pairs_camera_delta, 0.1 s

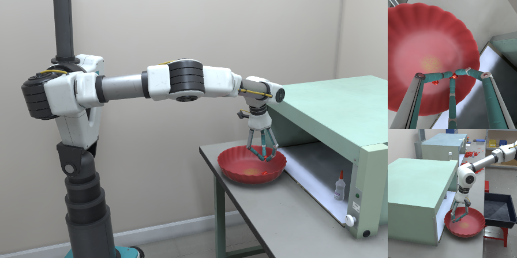R 263 108 1433, 19 83 52, 93 -33 18, 11, tips 0 -6 198, 14 7 199, -12 7 199. Camera 685, -4 -93 -37

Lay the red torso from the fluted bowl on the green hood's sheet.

position x=+0 y=-10 z=-11 rotation rx=+3.6 ry=+3.8 rz=+0.0 grip=-11 thumb thumb_x=+0 thumb_y=+2 thumb_z=+0 index index_x=-7 index_y=-2 index_z=-2 middle middle_x=+7 middle_y=-2 middle_z=-2
